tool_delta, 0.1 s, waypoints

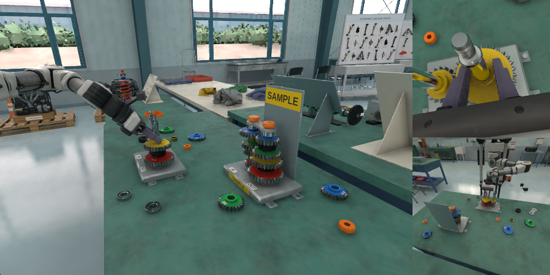R -179 268 738, 65 71 27, 40 -1 -92, 32. Base. Camera 389, -1 35 94, 100 3 0

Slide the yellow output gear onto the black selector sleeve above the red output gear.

R494500506499499501490
